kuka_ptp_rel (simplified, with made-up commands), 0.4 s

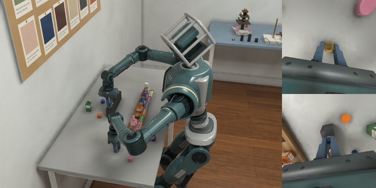R joints 90 18 -100 80 -88 80 -29, 509 -56 81, -1 0 -100, 100 0 -1, 11. L joints 71 62 -92 119 -106 78 49, 371 251 15, -1 -1 -100, 17 98 -1, 26. Torso joints 391. Base. Camera -51 1496 1208, 19 -82 -54, -98 -22 0

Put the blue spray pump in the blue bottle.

R: PTP_REL {A1 2.15, A2 0.41, A3 1.29, A4 0.71, A5 1.56, A6 2.26, A7 0.09}
R: GRIP(0.0)
L: GRIP(0.0)
